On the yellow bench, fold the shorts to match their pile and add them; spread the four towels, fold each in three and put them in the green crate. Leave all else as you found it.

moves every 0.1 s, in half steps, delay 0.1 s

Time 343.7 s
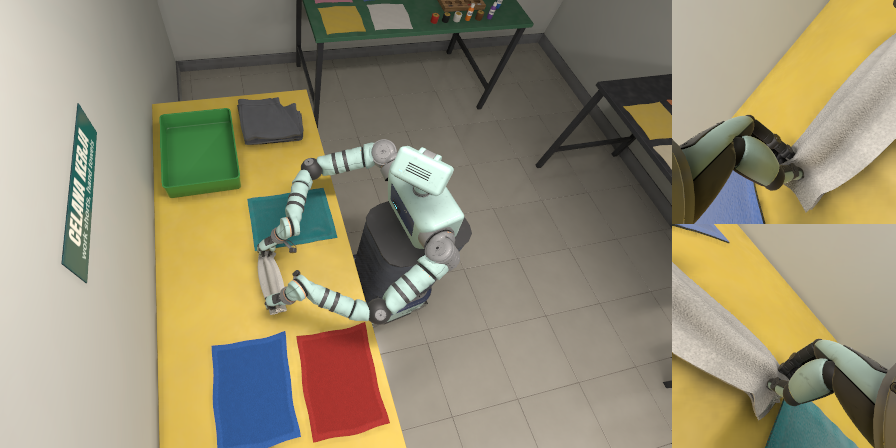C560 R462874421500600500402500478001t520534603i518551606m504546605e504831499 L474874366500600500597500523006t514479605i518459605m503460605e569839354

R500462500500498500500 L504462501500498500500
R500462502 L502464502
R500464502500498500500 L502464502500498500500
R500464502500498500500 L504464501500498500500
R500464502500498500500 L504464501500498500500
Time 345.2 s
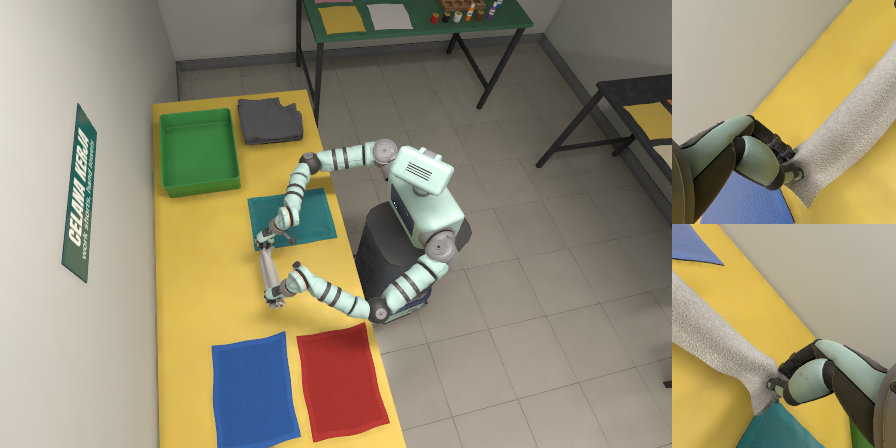C560 R461857421500600500403500475001t520535603i518551606m504546605e502822500 L475857367500600500597500526006t513479605i518460605m503460606e567831352

R492474499500496500500 L498474500500498500500
R486462498500496500500 L496460501500496500500
R481452497500496500500 L494452501500494502500
R479448497500494500500 L494450499
R479448495500494500500 L492450499498496500500
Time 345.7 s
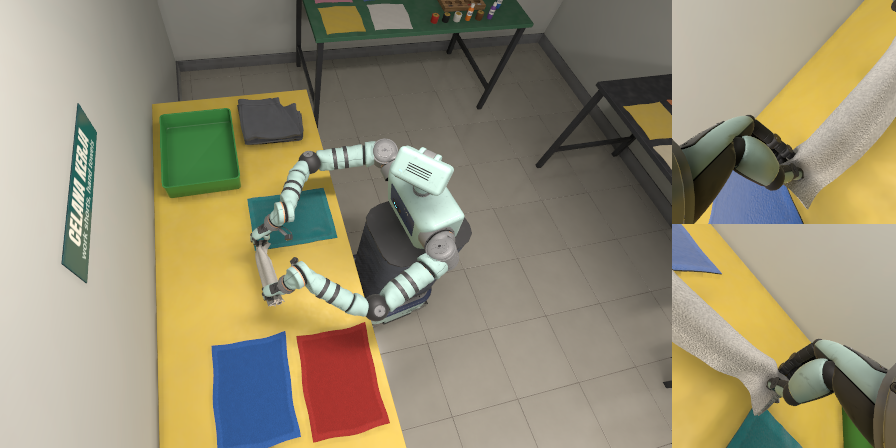C560 R457848420500600500404500471001t520535603i517551606m504546605e502818498 L473848367500600500596500529006t513479605i518460605m503460606e564827353

R479450495500494500500 L489450498498494500500
R477452496500494502500 L488450498500494500500
R475452494500496502500 L488450498500494500500
R475452494500496500500 L488452498500494502500
R475452494498494500500 L485452496500496502500
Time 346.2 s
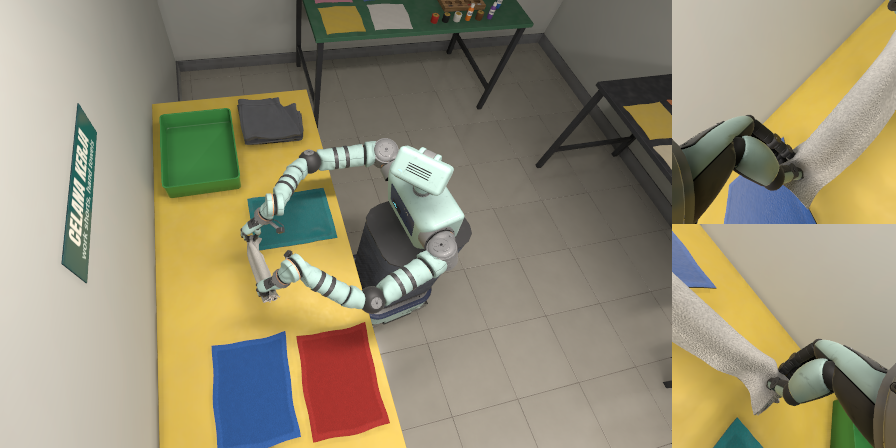C560 R450836418500600500406500466001t520535603i517551606m504546605e502811493 L469835366500600500594500534006t513479605i518460605m503460606e559818357

R472454492498494502500 L483454497498496500500
R470454493500496502500 L481454497498494500500
R472456492500496502500 L479456495500494500500
R479464493500496502500 L483464495500496502500
R485474494 L489474498498496502500
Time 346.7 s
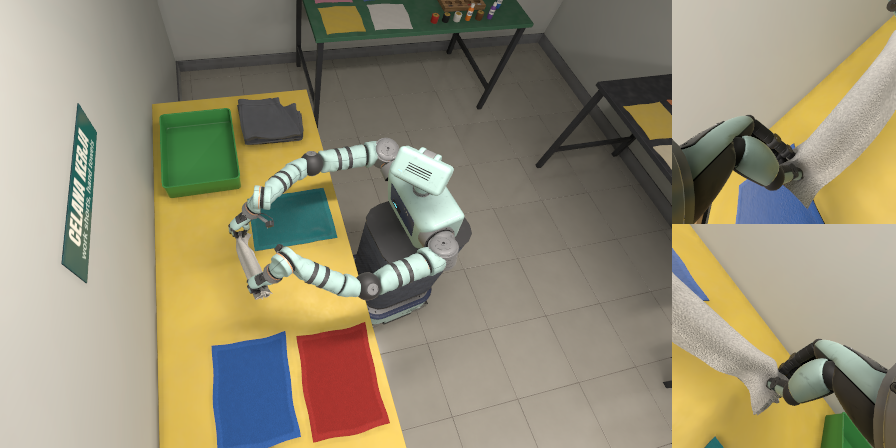C560 R441824415500600500408500462001t520535603i517551606m504545605e504802484 L462824364500600500593500538006t513479605i518460605m503460606e554806364

R493484497
L504494499
hold
L504496501
hold
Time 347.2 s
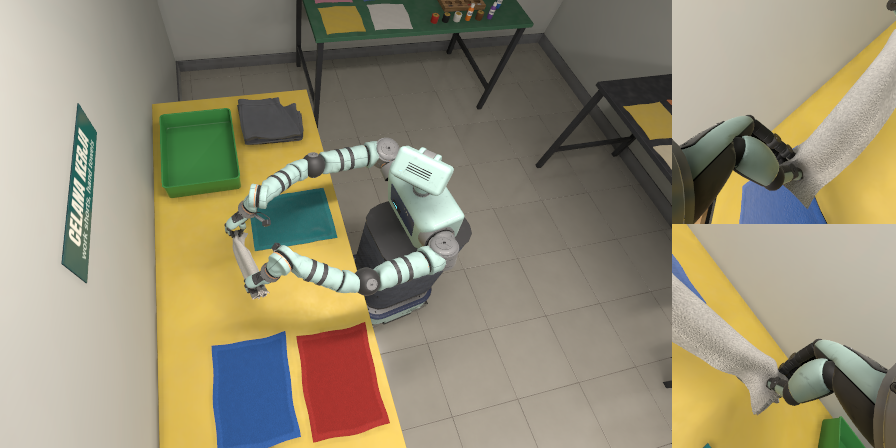C560 R439822415500600500408500461001t520535603i517551606m504545605e505799480 L461822364500600500592501539006t512479605i518460605m503460606e553803367

hold
hold
R507498503 L507498503
L509498503
hold
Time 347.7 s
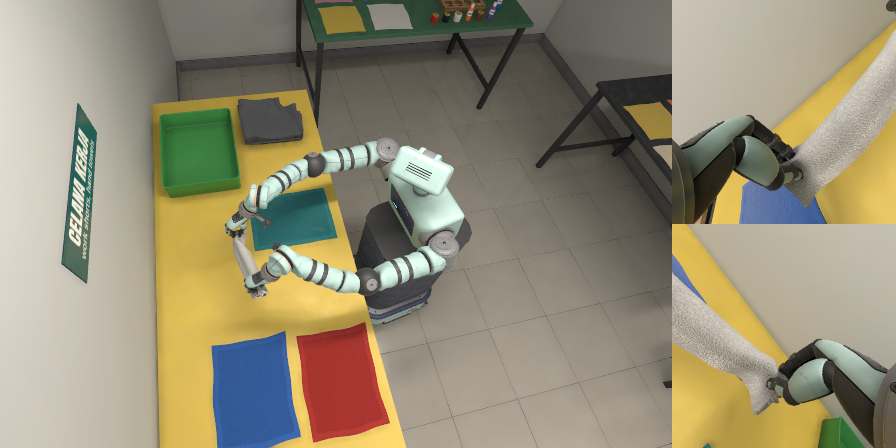C560 R440822415500600500408500461001t520535603i517551606m504545604e505799480 L461822364499600500592501539006t512479605i518460605m503460606e553803367

hold
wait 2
B500496500
B500490499
L503496506500500500500 B499482497
B498474496
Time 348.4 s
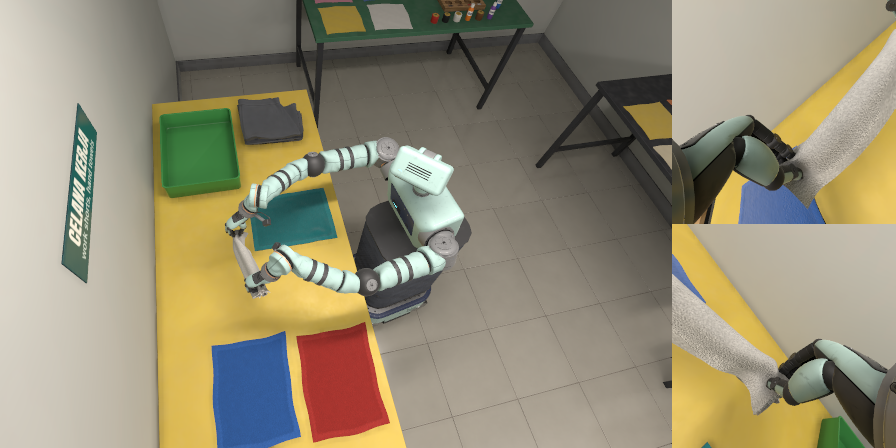C560 R439822416499600501408500461001t520535603i517551606m504545605e504799482 L461822365499600500592501539006t512479605i518460605m503460606e552804369

B498468496
B499462495
B498455494
B497450494
B497445493
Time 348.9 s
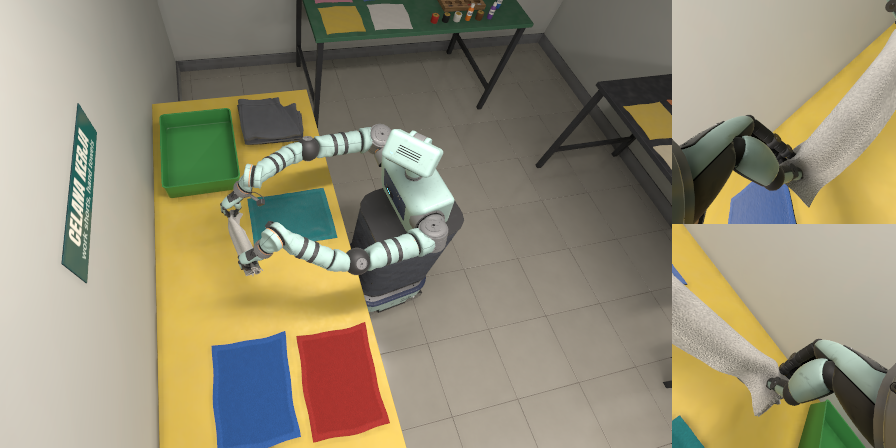C560 R432822438500600501407500463001t520535603i517551606m504545605e498799503 L452822386500600500593500537006t513479605i518460605m503460606e544803388

B497441492
B497437491
B497434491
B497432491
B496431491
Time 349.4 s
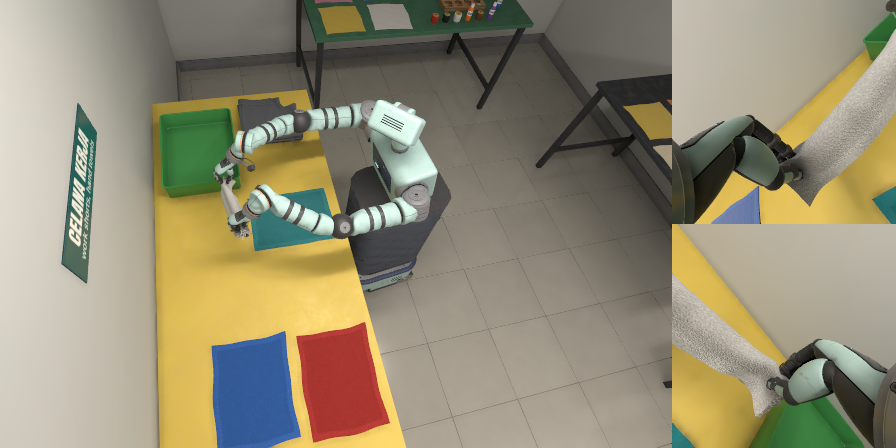C560 R420822476500600500406500466001t520535603i517551606m504545605e488799538 L439822424500600500594500534006t513479605i518460605m503460606e530803422

B496430491
B497431491
B497432490
R504498501 B496434491
B497436492
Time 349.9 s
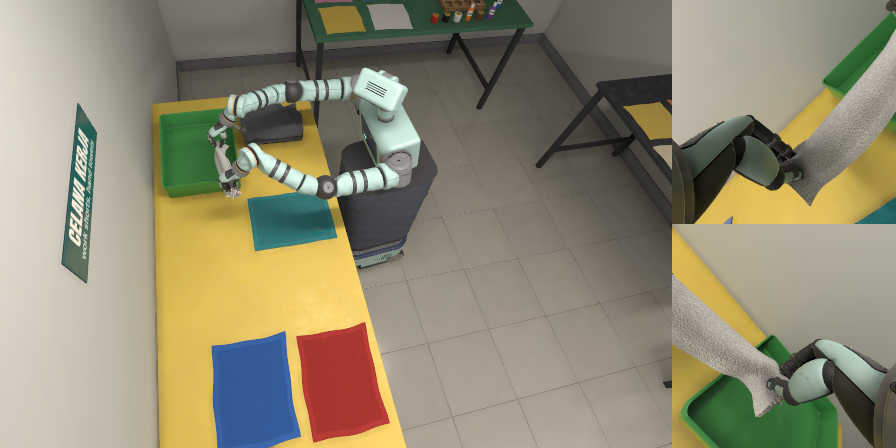C560 R407822520500600500405500469001t520535603i517551606m504545605e478799579 L424822467500600500595500531006t513479605i518460605m503460606e516803462

B497439492
B497443492
R506496499500500500500 B497448493
B498454494
B498460495
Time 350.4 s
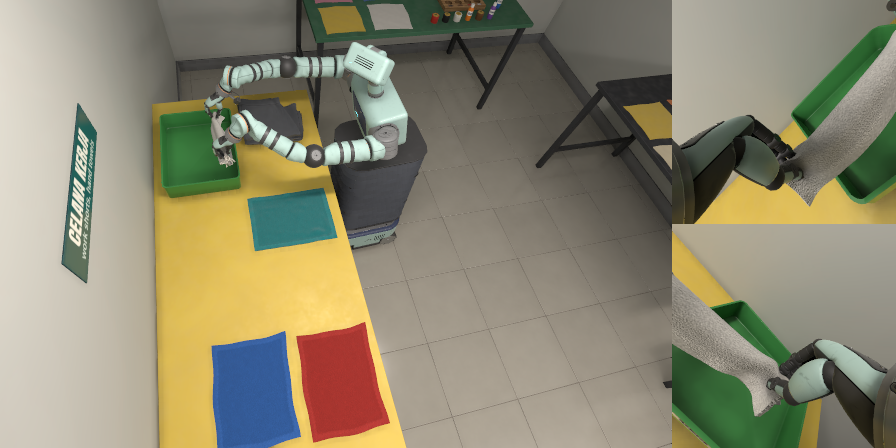C560 R398822558500600500404500472001t520535603i517551606m504545605e471799615 L413822505500600500596500528006t513479605i518459605m503460606e505803496

B498466495
B499473496
R506496497500500500500 B499480497
B499487498
B500494500
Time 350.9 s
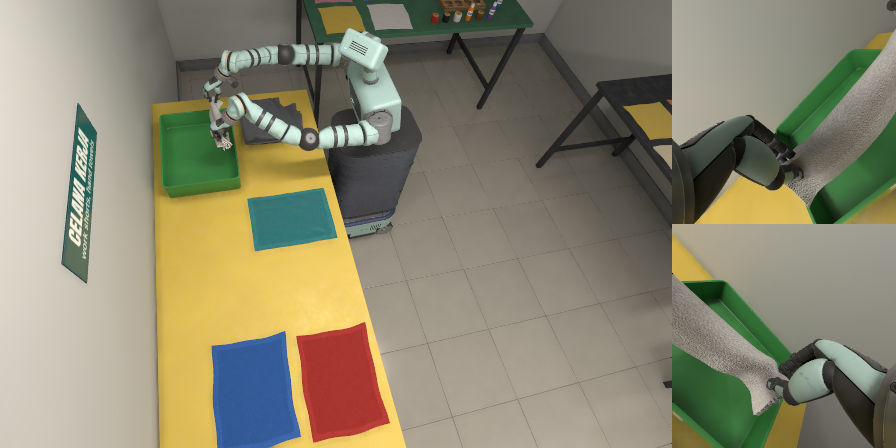C560 R393822578500600500404500473001t520535603i517551606m504546605e467799634 L408822525500600500596500526006t513478605i518459605m503460606e500803515

hold
hold
hold
hold
hold
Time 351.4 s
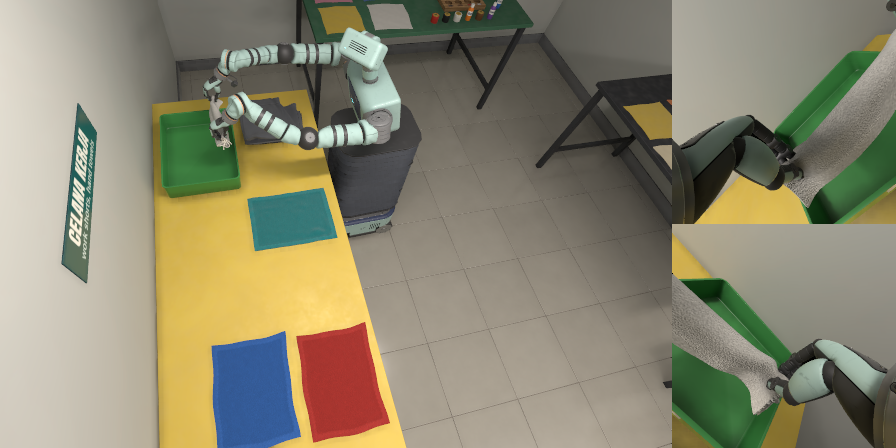C560 R393822579500600500404500473001t520535603i517551606m504546605e467799636 L408822525500600500596500526006t513478605i518459605m503460606e499803516

hold
hold
hold
R504506499e498514490 L504508499e495512507
R502524502e492540489 L502524500e489538506
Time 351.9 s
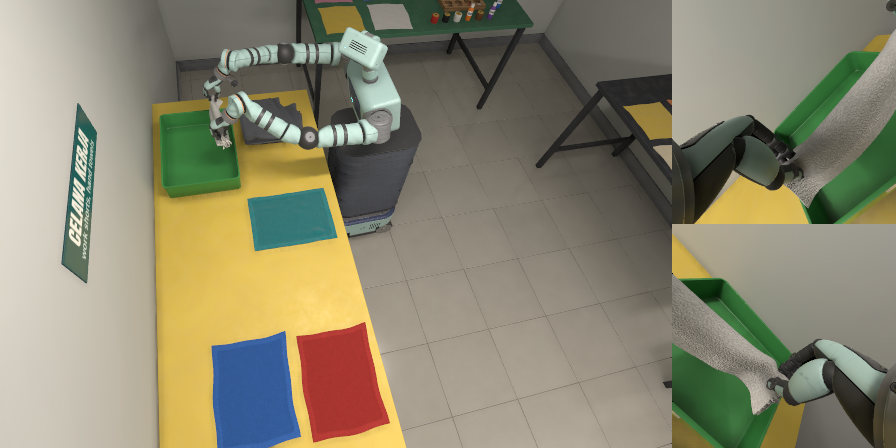C560 R393822579500600500404500473001t520535603i517551606m504546605e467799636 L408822526500600500596500526006t513478605i518459605m503460606e499803516

R500544502500500498500e485562492 L500542500500500498500e484558503
R500554500e481572495 L500554500e481572497
R500548500e482570499 L500548500e483572495
R504536499e482560499 L504536499e483562495
R506528501502500500500e481554497 L508528501e483554495
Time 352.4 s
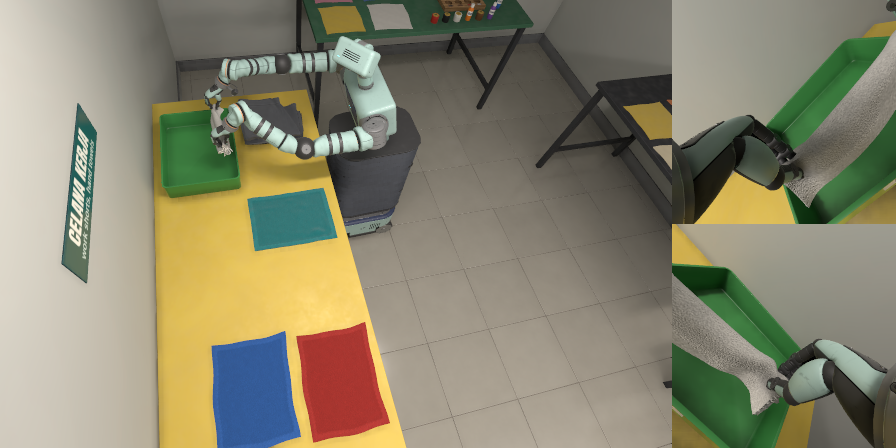C560 R392835579501600500404501473001t520535603i517551606m504545605e463816636 L407834525501600500597499526006t513479605i518459605m503460606e496820515

R507528503e481556495 L506530501e481558495
R505534503e479564497 L504536501e479564497
R502534502e479564497 L504534501e479564497
R504528501e479562495 L506528501e478562500
R508516501498500502500e479556493 L508516501500500502500e476556504
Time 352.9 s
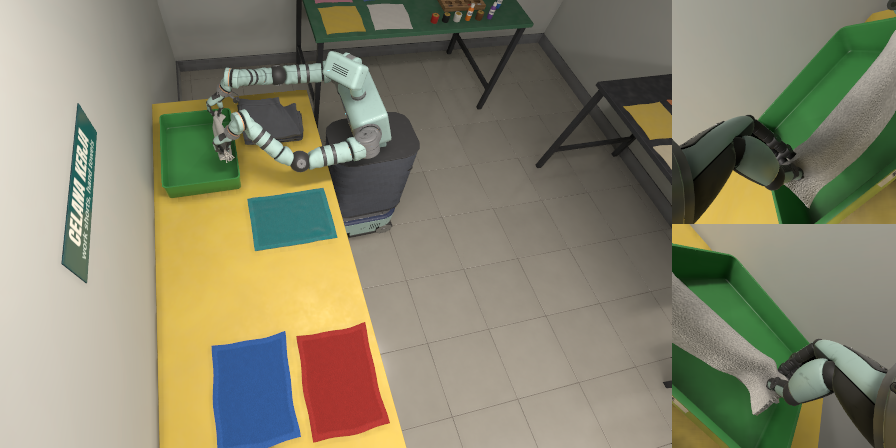C560 R392845579501600500404501473001t520535603i517551606m504546605e457834637 L407845525501600500597499526006t513478605i518459605m503460606e491838513

R511498502e487536492 L509498503e481534507
R509488505500502502500 L509488503e491508508
R507490503
hold
hold
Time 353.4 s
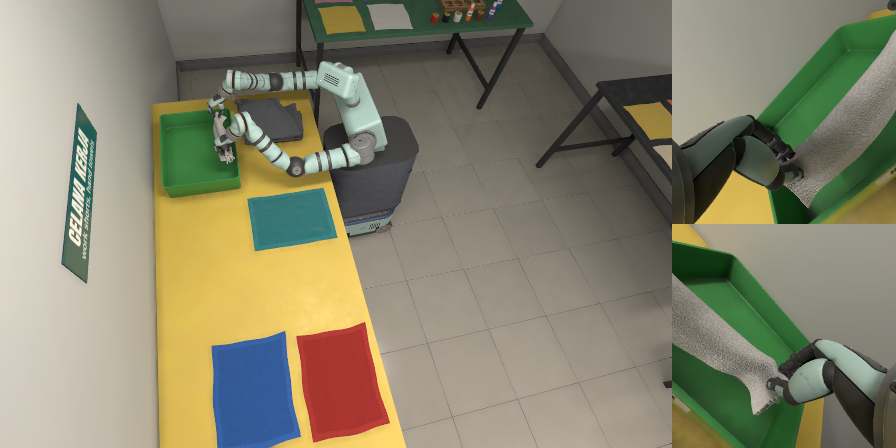C560 R393846579500600500404499474001t520535603i517551606m504546605e454842636 L408846526499600500597501526006t513478605i518459605m503460606e487847513

hold
L502500500
hold
hold
hold
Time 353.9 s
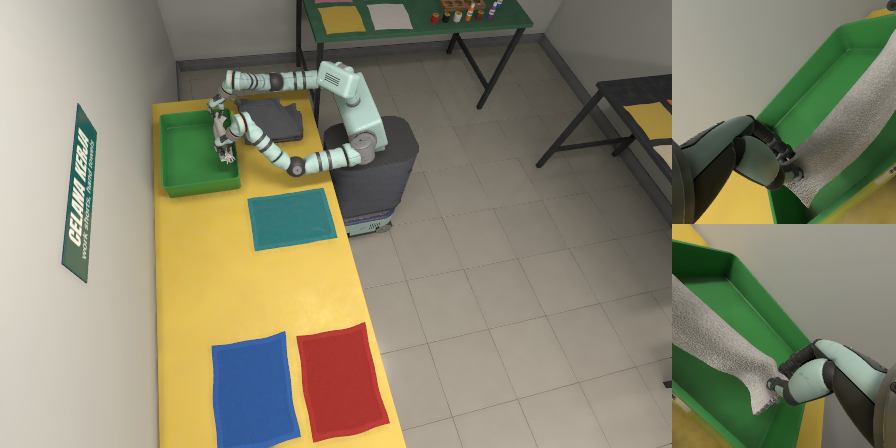C560 R393847579500600500404500474001t520535603i517551606m504546605e454842636 L408847526500600500597500526006t513478605i518459605m503460606e487847513

L502498502
R494500501 L494500501
R484504503 L484504501
R474508502 L474508502
R468512503 L468512503
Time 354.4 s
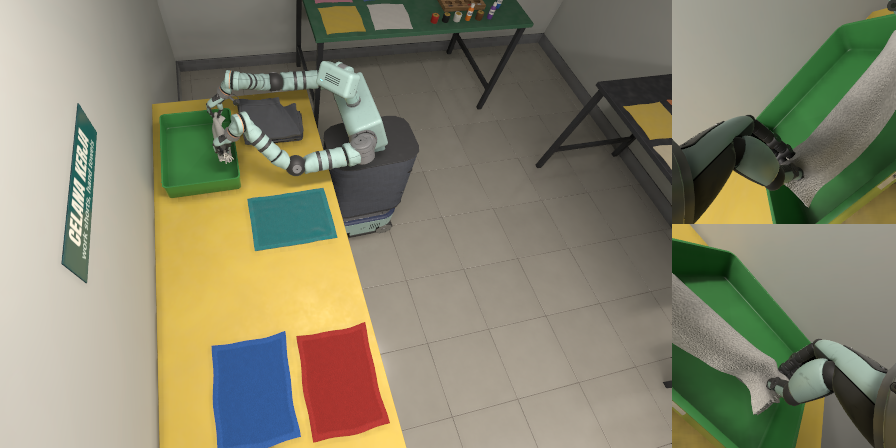C560 R391847579500600500404500474001t520535603i517551606m504546605e454841635 L406847526500600500597500526006t513478605i518459605m503460606e487845514

R466514504 L466514504
R468520503500500500500 L466520504
R472524503 L470524501
R476528504 L476528502
R482532503 L482534503
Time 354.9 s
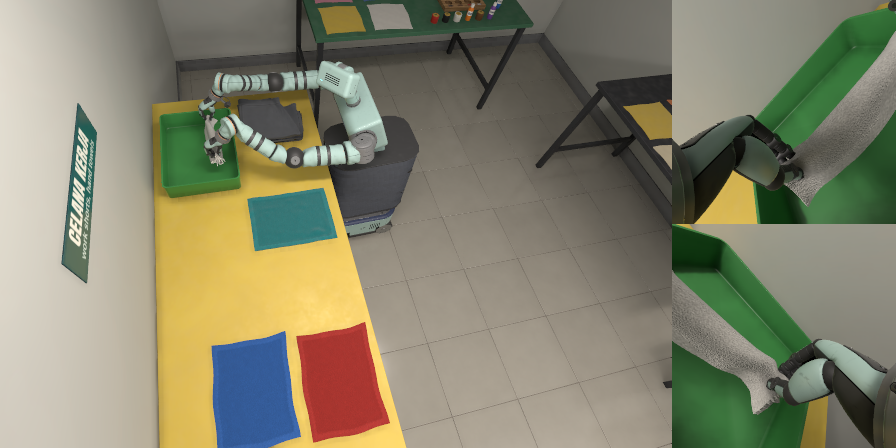C560 R381853580501600500404501474001t520535603i517551606m504546605e455838631 L396853526500600500597500526006t513478605i518459605m503460606e485839520

R486536502 L486536502
R490538504 L490538502
R494538503 L494538501
R498530502 L500530502
R502520502 L504520501
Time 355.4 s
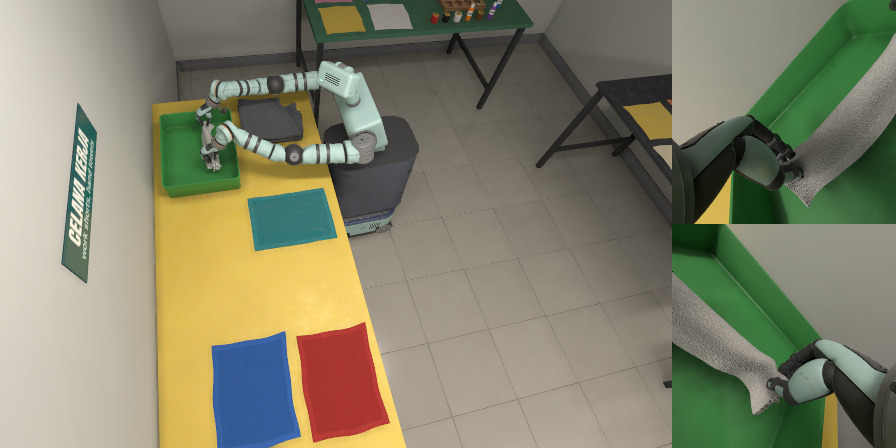C560 R376864580501600500404501474001t520535603i517551606m505546605e455841630 L390864526500600500596500526006t513478605i518459605m503460606e485839524

R506508501 L506510501
R506500501
hold
hold
hold
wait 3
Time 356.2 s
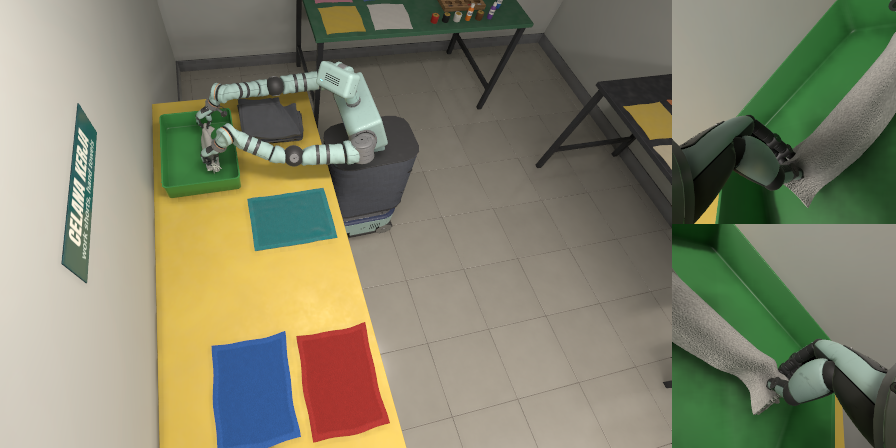C560 R376867580500600500404500474001t520535603i517551606m505546605e455843631 L390867527500600500597500526006t513478605i518459605m503460606e485841524

hold
R506500501 L508500501
R508502501 L510502500
R511506502 L514506500
R513506504 L516508501
R515506506 L517506503
R517504505 L519504503500500498500
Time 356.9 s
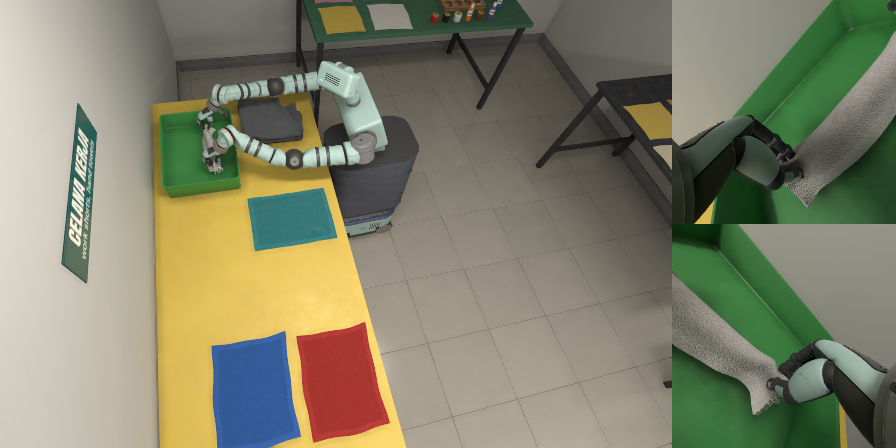C560 R377869580500600500404500474001t520535603i517551606m505546605e455845632 L391869527500600500597500526006t513478605i518459605m503460606e485845521

R517504505 L519504503
R517504505 L519504503
R515502504 L517502503
R511500502 L511500502
R509498503 L509498503
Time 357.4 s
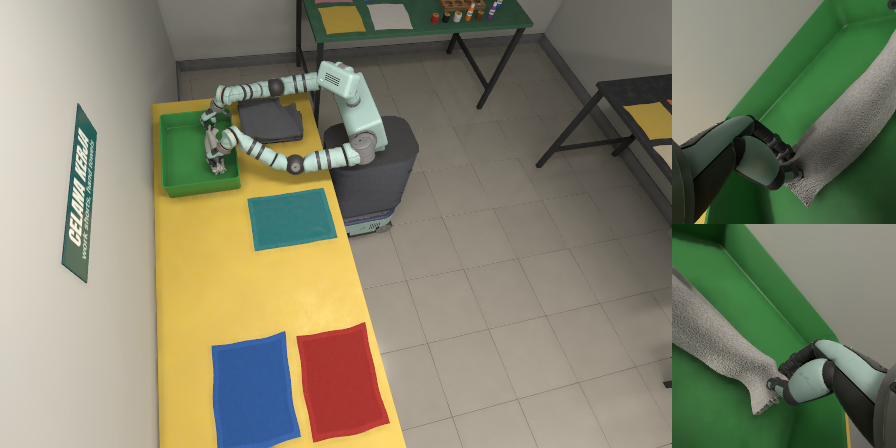C560 R380871581500600500404500474001t520535603i517551606m505546605e455850636 L395871528501600500597500526006t513478605i518459605m503460606e487851519

hold
hold
L504496499
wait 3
R502496500
hold
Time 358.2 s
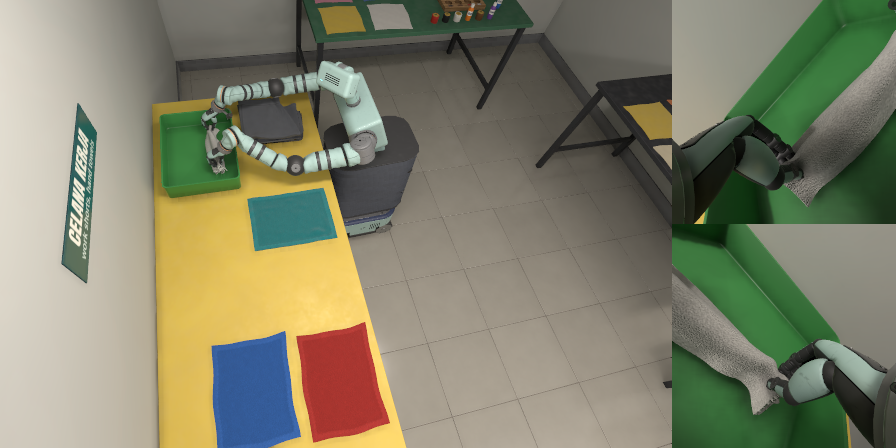C560 R381871581500600500404500474001t520535603i517551606m505546605e455850636 L395871528501600500597499526006t513478605i518459605m503460606e487851519

hold
hold
R502498502 L502498500
R498500500 L498500498500500502500
R496502501500502502500 L494502499
R494504501 L494504499
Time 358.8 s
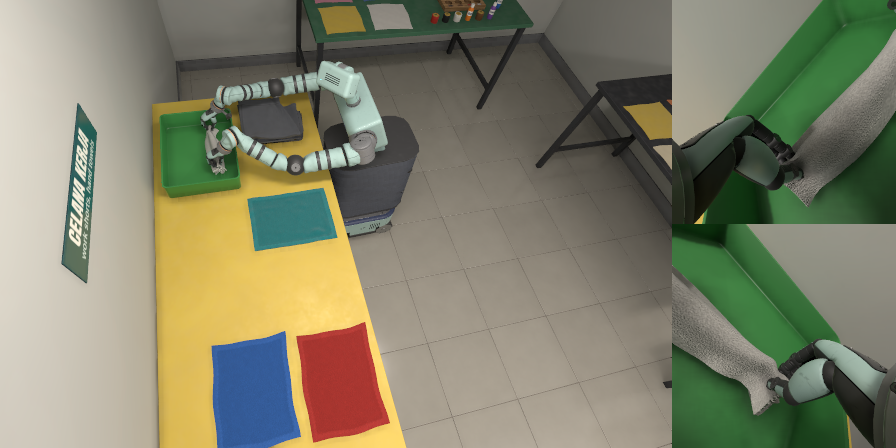C560 R380871581500600500404500474001t520535603i517551606m505546605e455850636 L395871528500600500597500526006t513478605i518459605m503460606e487851519

R492506499 L493506497
R494506499 L493506497
R494506499 L493506497
R496506499 L496506499
R498506498 L500506498
